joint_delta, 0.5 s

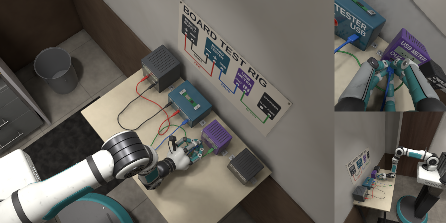R joints 2 80 99 -10 -69 108, 696 16 45, 93 13 -34, 2 -96 -29, 11, tips 0 -15 146, 12 -4 145, 9 11 145, -6 8 144, -10 -4 144. Torso joints 842. Base. Camera 385 -274 1369, 20 33 -92, 85 -53 -1

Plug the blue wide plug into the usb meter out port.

R494512486514487521490t500511494i487504492m494487492r505493495l508503495 B500500500
